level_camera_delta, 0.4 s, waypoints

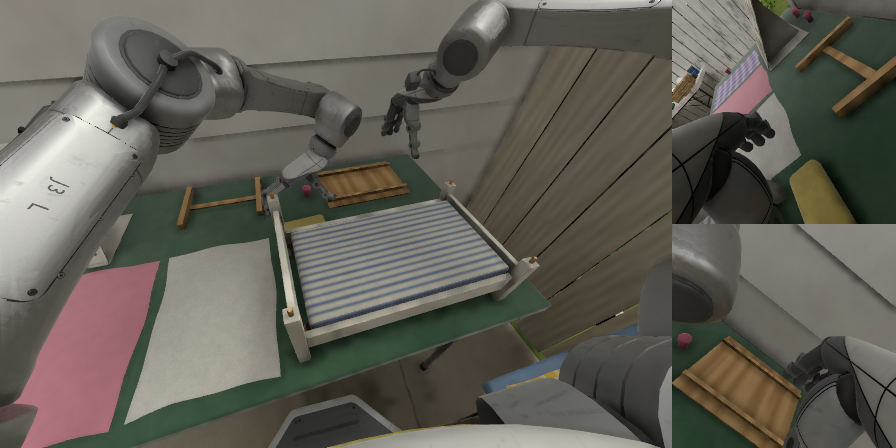R 151 275 539, 0 100 0, -32 0 95, 104, tips 9 -10 133, 25 112 135, 7 113 135, -11 113 132. L -90 412 464, 5 99 -14, 95 0 32, 104, tips 6 32 119, 25 -134 119, 7 -134 120, -11 -135 116. Base. Head -12 46. Camera 507, 0 72 69, 100 0 0

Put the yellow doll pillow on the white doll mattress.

R500500500t500500500i500500500m500500500r500500500 L498550500500500500500t500501500i500500500m500500500r500500500 B500500500 E500500
